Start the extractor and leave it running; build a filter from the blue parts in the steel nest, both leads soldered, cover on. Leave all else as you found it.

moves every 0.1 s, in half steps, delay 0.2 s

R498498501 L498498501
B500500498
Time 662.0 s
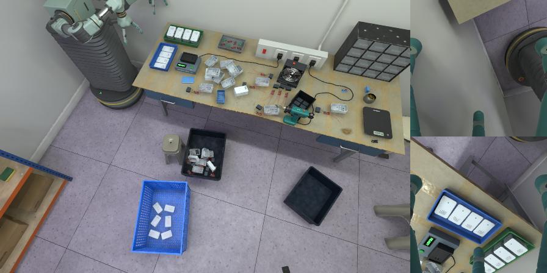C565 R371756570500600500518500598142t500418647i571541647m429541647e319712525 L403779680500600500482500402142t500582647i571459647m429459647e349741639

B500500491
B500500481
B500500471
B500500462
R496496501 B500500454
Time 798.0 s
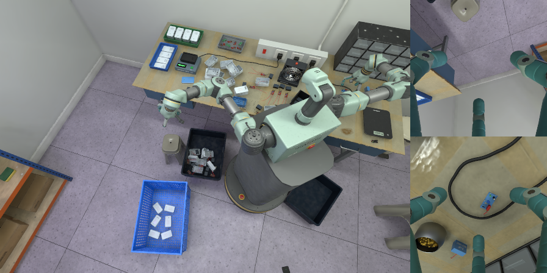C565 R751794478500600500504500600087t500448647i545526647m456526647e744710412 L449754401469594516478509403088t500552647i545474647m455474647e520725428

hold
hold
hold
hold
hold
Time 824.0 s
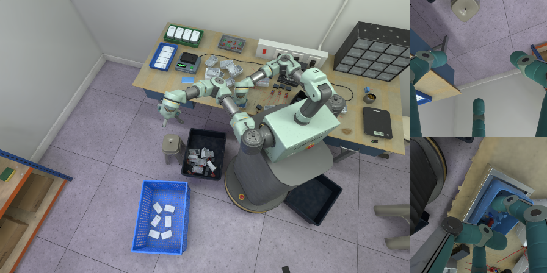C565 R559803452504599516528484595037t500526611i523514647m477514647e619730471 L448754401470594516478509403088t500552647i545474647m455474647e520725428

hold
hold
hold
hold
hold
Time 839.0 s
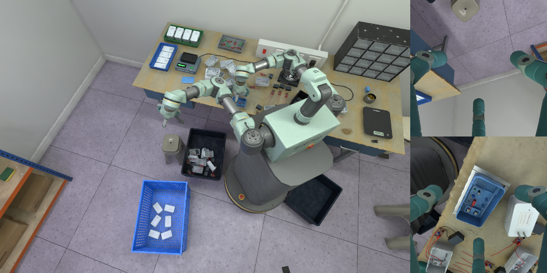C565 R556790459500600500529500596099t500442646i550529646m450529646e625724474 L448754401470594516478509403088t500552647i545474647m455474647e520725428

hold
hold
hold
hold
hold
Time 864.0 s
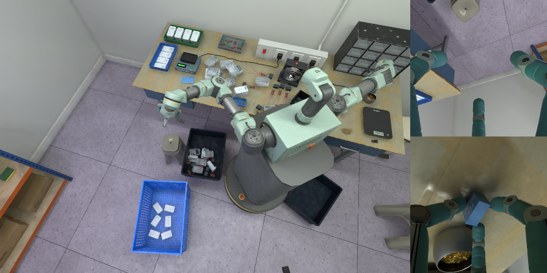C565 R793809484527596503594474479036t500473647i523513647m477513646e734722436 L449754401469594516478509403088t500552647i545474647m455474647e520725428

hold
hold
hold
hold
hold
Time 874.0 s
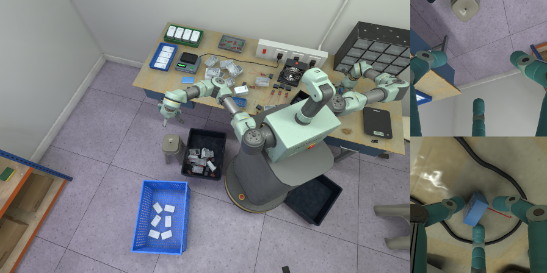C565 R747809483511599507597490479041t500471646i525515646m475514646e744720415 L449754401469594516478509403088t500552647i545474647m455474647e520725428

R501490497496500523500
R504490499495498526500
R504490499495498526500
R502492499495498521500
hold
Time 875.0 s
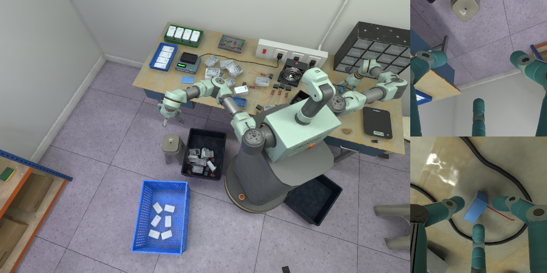C565 R747808483491600502598509480041t500471646i525515646m475514646e743720418 L449754401469594516478509403088t500552647i545474647m455474647e520725427

hold
hold
hold
hold
hold
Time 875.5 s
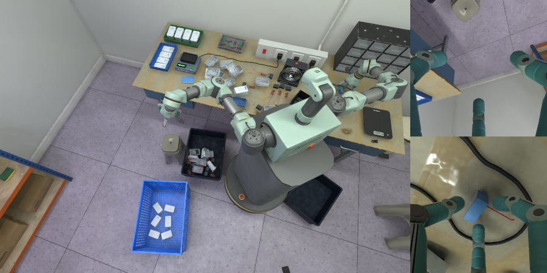C565 R747808483492600502598509480041t500471646i525515646m475514646e743720418 L449754401469594516478509403088t500552647i545474647m455474647e520725427

hold
hold
hold
hold
hold
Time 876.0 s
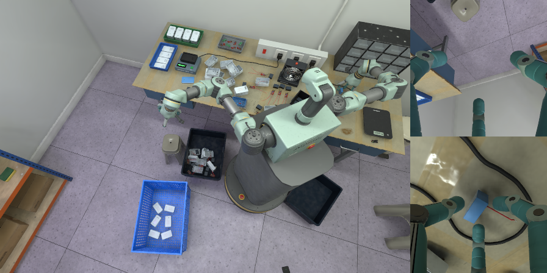C565 R747808483492600502598509480041t500471646i525515646m475514646e743720418 L449754401469594516478509403088t500552647i545474647m455474647e520725427

hold
hold
hold
hold
hold
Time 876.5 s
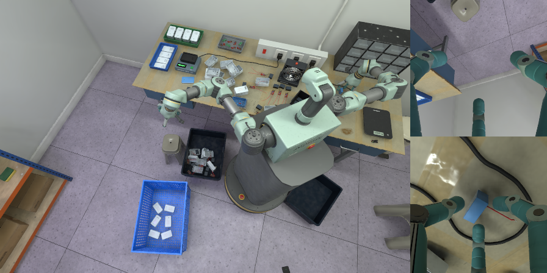C565 R747808483492600502598509480041t500471646i525515646m475514646e743720418 L449754401469594516478509403088t500552647i545474647m455474647e520725427

hold
hold
hold
hold
hold
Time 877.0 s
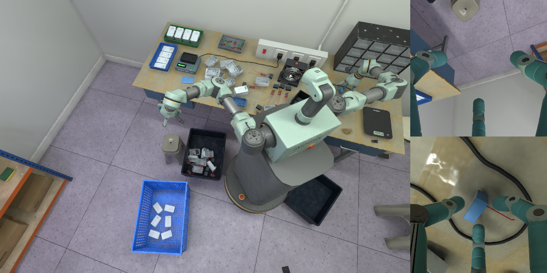C565 R747808483492600502598509480041t500471646i525515646m475514646e743720418 L449754401469594516478509403088t500552647i545474647m455474647e520725427

hold
hold
hold
hold
hold
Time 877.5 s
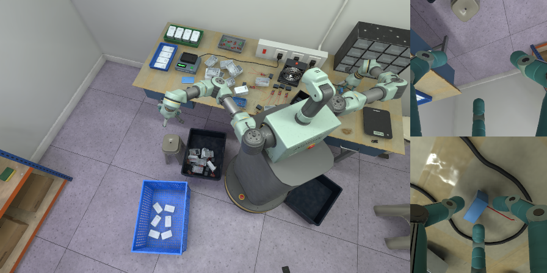C565 R747808483492600502598509480041t500471646i525515646m475514646e743720418 L449754401469594516478509403088t500552647i545474647m455474647e520725427

hold
hold
hold
hold
hold
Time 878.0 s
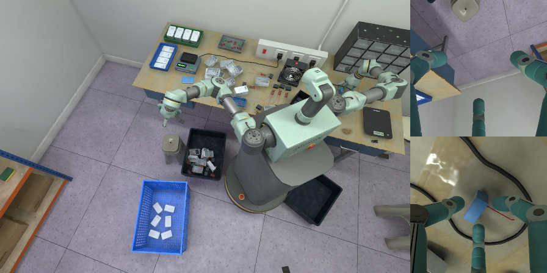C565 R747808483492600502598509480041t500471646i525515646m475514646e743720418 L449754401469594516478509403088t500552647i545474647m455474647e520725427

hold
Rt500501500i499499500m501499500
Rt500510500i492495500m508495500
Rt500502499i498498499m503498499
Rt500501500i499500500m501500500
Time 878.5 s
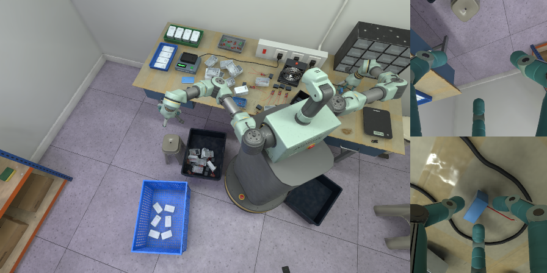C565 R747808483492600502598509480040t500472646i524514646m476514646e743720418 L449754401469594516478509403088t500552647i545474647m455474647e520725427

Rt500504500i496498500m504498500
Rt500504501i497498501m503498501
Rt500504500i496498500m504498500
Ri499499500m501499500
Rt500504498i495497498m505497498
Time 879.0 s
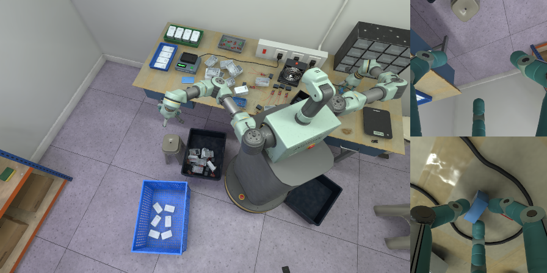C565 R747808483492600502598509480027t500479647i519511647m482511647e743720418 L449754401469594516478509403088t500552647i545474647m455474647e520725427

Rt500507497i492495496m508495496
hold
Rt500507498i495496498
Ri496496498m505496498
hold
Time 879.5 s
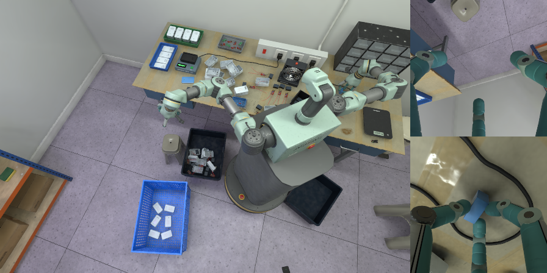C565 R747808483492600502598509480019t500480646i514509645m486509645e743720418 L449754401469594516478509403088t500552647i545474647m455474647e520725427

hold
hold
hold
hold
hold
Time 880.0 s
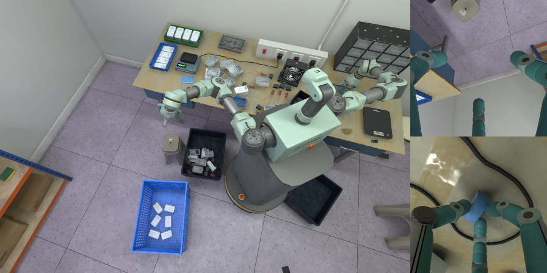C565 R747808483492600502598509480018t500480647i513509645m488510645e743720418 L449754401469594516478509403088t500552647i545474647m455474647e520725427

hold
hold
Rm502495498
hold
hold
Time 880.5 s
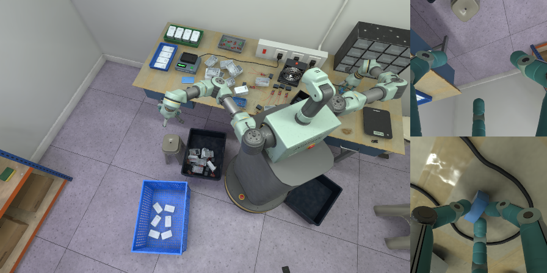C565 R747808483492600502598509480018t500480647i513509645m488510645e743720418 L449754401469594516478509403088t500552647i545474647m455474647e520725427

Rm503496498
hold
R499490496
R499484496
R497472497
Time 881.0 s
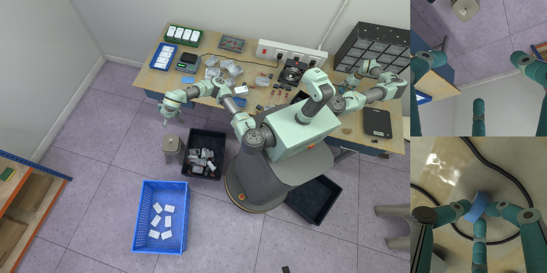C565 R747808483492600502598509480018t500480647i513509645m487509645e743720418 L449754401469594516478509403088t500552647i545474647m455474647e520725427

R492458495
R474436495e507500478
R459414492
R432396489
R411384484499502498500
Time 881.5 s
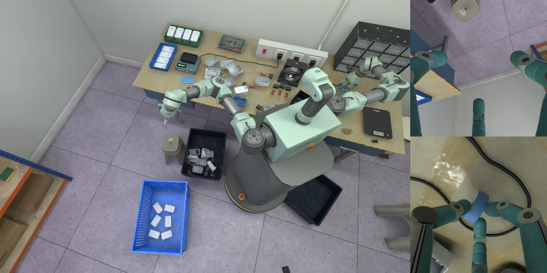C565 R744799482491600502598509480018t500480647i513509645m487509645e744719413 L449754401469594516478509403088t500552647i545474647m455474647e520725427

R390382481499502498500
R374384479e501488497
R366388478499500498500e497494514
R363392477499500498500
R361394478
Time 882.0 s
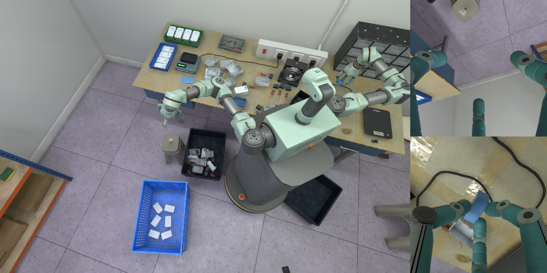C565 R726779480493600502598508479018t500480647i513509645m487509645e745717409 L449754401469594516478509403088t500552647i545474647m455474647e520725427

R361398478499502498500
R357406477
R352418477
R345438475497500499500
R339458475
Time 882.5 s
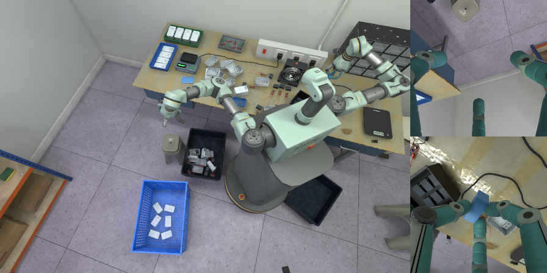C565 R695758476494600502598506479018t500480647i513509645m487509645e742715421 L449754401469594516478509403088t500552647i545474647m455474647e520725428

R334476473499500498500
R329490472499502498500e413482631
R327502471e399482634
R327508471e381480632
R327512471e365492630
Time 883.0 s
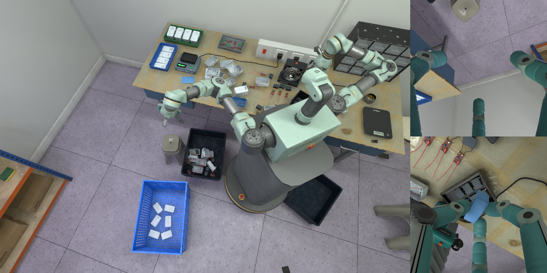C565 R662753471496600501598504478018t500480647i513509645m487509645e728711445 L449754401469594516478509403088t500552647i545474647m455474647e520725428

R327514473500502500500e348498624
R327514471
R327518473499502498500
R329520471
R329524472
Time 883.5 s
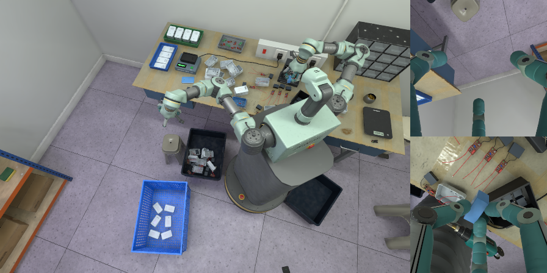C565 R628756467497600501597503477018t500480647i513509645m487509645e698710470 L449754401469594516478509403088t500552647i545474647m455474647e520725428

R333532471500500500500
R336542474500500500500
R343558474
R346570477500502500500
R350580475e343558491
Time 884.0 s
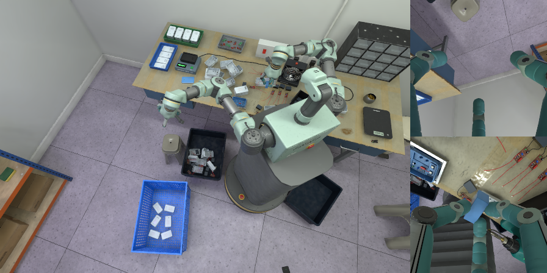C565 R594764462499600500597502477018t500480647i513509645m487509645e662714480 L448754401469594516478509403088t500552647i545474647m455474647e520725428

R352582477500502500500e352560481
R366578478e363558472
R382570482502500499500e384548469
R410552487502500499500e410534472
R436536490e433526476
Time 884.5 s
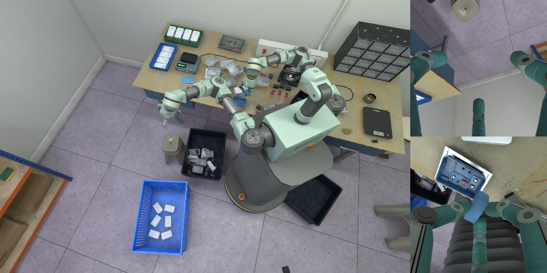C565 R566780458500600500597500476018t500480647i513509645m487509645e633725477 L448754401470594516478509403088t500552647i545474647m455474647e520725428

R466520494
hold
R497500499
hold
hold
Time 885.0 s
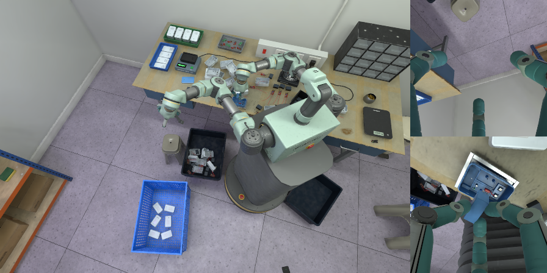C565 R557785457500600501597500476018t500480647i513509645m487509645e625728474 L448754401470594516478509403088t500552647i545474647m455474647e520725428

hold
hold
R504498500
hold
R506498500
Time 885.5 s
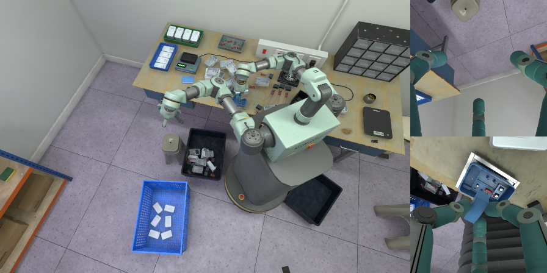C565 R557785457500600501597500476018t500480647i513509645m487509645e625728474 L448754401470594516478509403088t500552647i545474647m455474647e520725428

hold
hold
hold
hold
hold
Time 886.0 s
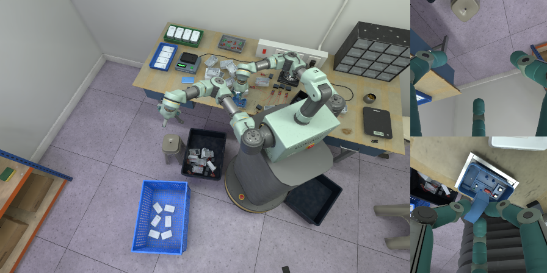C565 R557785457500600501597500476018t500480647i513509645m487509645e626728474 L448754401470594516478509403088t500552647i545474647m455474647e520725428

hold
hold
hold
hold
hold
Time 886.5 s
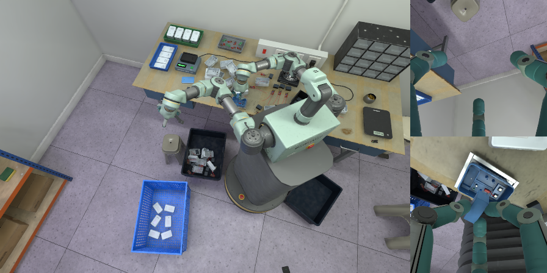C565 R557785457500600501597500476018t500480647i513509645m487509645e626728474 L448754401470594516478509403088t500552647i545474647m455474647e520725428

hold
hold
hold
hold
hold
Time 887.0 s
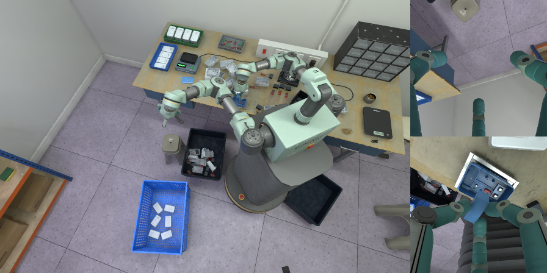C565 R557785457500600501597500476018t500480647i513509645m487509645e626728474 L448754401470594516478509403088t500552647i545474647m455474647e520725428

hold
hold
hold
hold
hold
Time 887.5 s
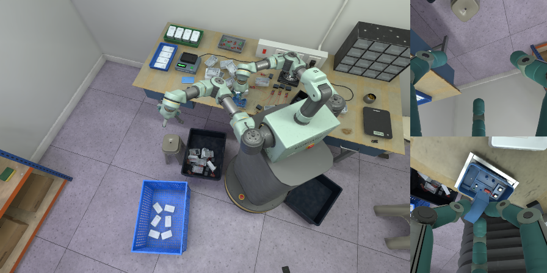C565 R557785457500600501597500476018t500480647i513509645m487509645e626728474 L448754401470594516478509403088t500552647i545474647m455474647e520725428

hold
hold
hold
hold
hold
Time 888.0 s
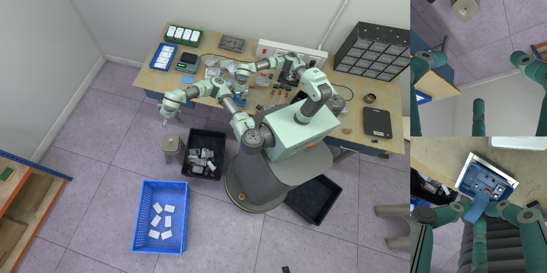C565 R557785457500600501597500476018t500480647i513509645m487509645e626728474 L448754401470594516478509403088t500552647i545474647m455474647e520725428

hold
hold
hold
hold
hold
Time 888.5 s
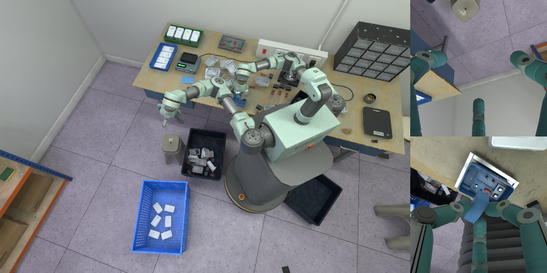C565 R557785457500600501597500476018t500480647i513509645m487509645e626728474 L448754401470594516478509403088t500552647i545474647m455474647e520725428

hold
hold
hold
hold
hold
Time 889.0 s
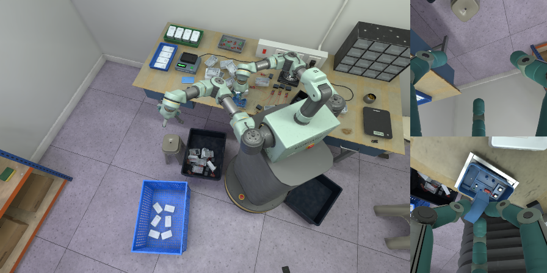C565 R557785457500600501597500476018t500480647i513509645m487509645e626728474 L448754401470594516478509403088t500552647i545474647m455474647e520725428

hold
hold
hold
hold
hold
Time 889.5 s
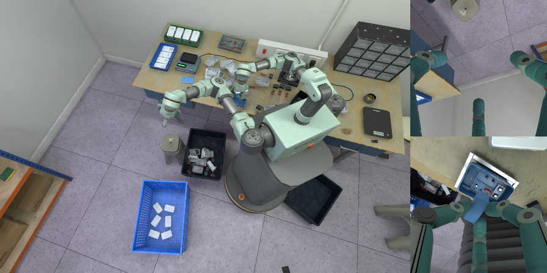C565 R557785457500600501597500476018t500480647i513509645m487509645e626728474 L448754401470594516478509403088t500552647i545474647m455474647e520725428

hold
hold
hold
hold
hold
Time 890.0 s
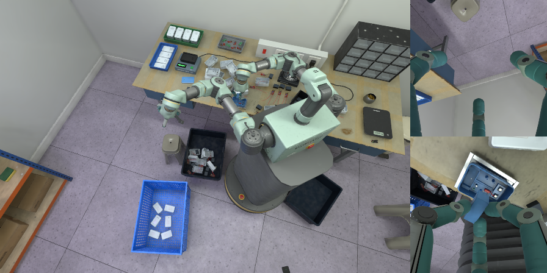C565 R557785457500600501597500476018t500480647i513509645m487509645e626728474 L448754401470594516478509403088t500552647i545474647m455474647e520725428

hold
hold
hold
hold
hold
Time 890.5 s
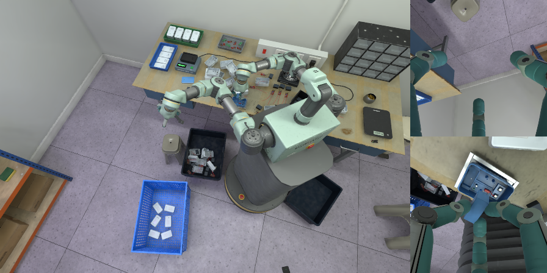C565 R557785457500600501597500476018t500480647i513509645m487509645e626728474 L448754401470594516478509403088t500552647i545474647m455474647e520725428

hold
hold
hold
hold
R497506503504500499500
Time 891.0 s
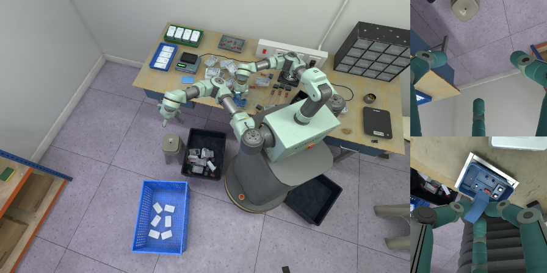C565 R557785457500600501597500476018t500480647i513509645m487509645e626728474 L448754401470594516478509403088t500552647i545474647m455474647e520725428

R489516506510498498500
R483534511516498496500
R479546512521498494500
R481552512518498496500
R488552507514498497500
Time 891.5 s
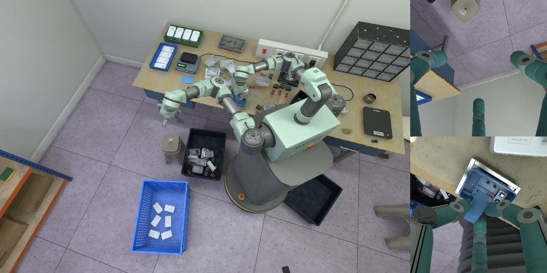C565 R555789459502600507597500477018t500480647i513509645m487509645e622729473 L448754401470594516478509403088t500552647i545474647m455474647e520725428

R494544502
R498536501
R500524500
R502516499
hold
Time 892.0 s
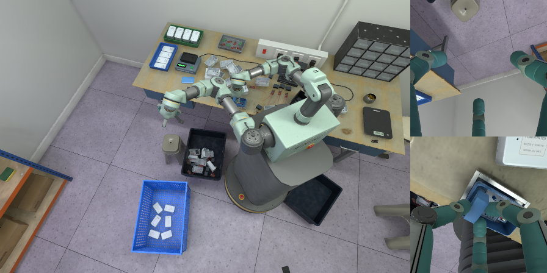C565 R553798460503599513597500478018t500480647i513509645m487509645e619733471 L448754401470594516478509403088t500552647i545474647m455474647e520725428

hold
R502498499
hold
hold
hold
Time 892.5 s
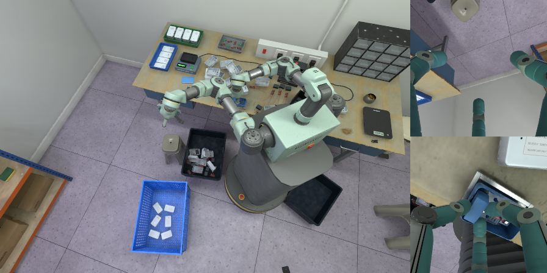C565 R553800460503599513597500478018t500480647i513509645m487509645e619734470 L448754401470594516478509403088t500552647i545474647m455474647e520725428

hold
hold
hold
hold
hold
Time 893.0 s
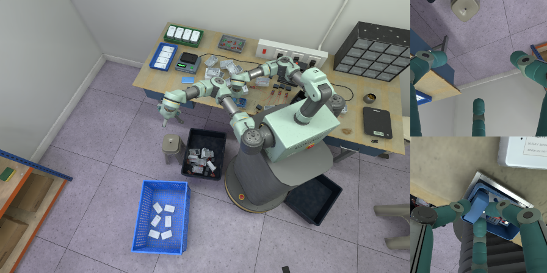C565 R553800460503599513597500478018t500480647i513509645m487509645e619734470 L448754401470594516478509403088t500552647i545474647m455474647e520725428

hold
hold
hold
hold
hold
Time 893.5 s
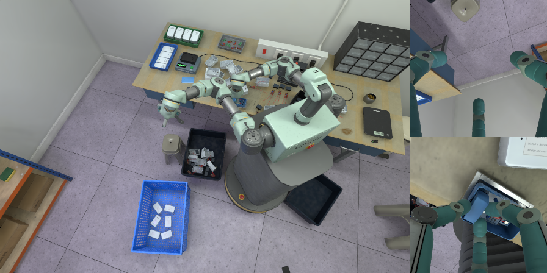C565 R553800460503599513597500478018t500480647i513509645m487509645e619734470 L448754401470594516478509403088t500552647i545474647m455474647e520725428

hold
hold
hold
hold
hold
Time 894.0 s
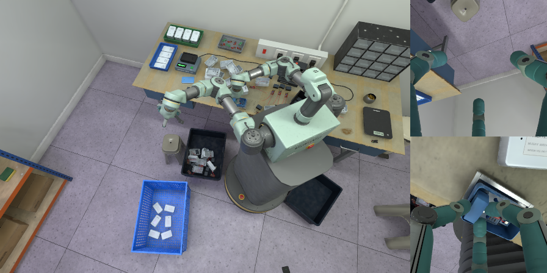C565 R553800460503599513597500478018t500480647i513509645m487509645e619734470 L448754401470594516478509403088t500552647i545474647m455474647e520725428

hold
hold
hold
hold
hold
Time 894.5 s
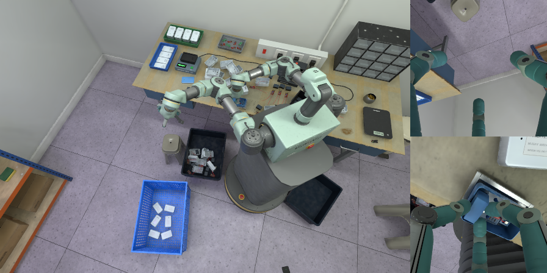C565 R553800460503599513597500478018t500480647i513509645m487509645e619734470 L448754401470594516478509403088t500552647i545474647m455474647e520725428

hold
hold
hold
hold
hold
